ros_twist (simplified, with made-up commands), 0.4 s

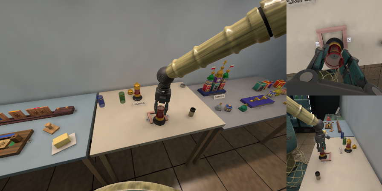R 609 0 102, 0 0 -100, -1 -100 0, 41. Base. Camera 135 17 570, 78 15 -61, 19 -98 0

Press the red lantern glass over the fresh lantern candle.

twist: {linear: {x: 0.000, y: 0.000, z: -0.046}, angular: {x: 0.00, y: 0.00, z: 0.00}}
gripper: {position: 0.023}
cmd_vel: {linear: {x: 0.000, y: 0.000}, angular: {z: 0.000}}
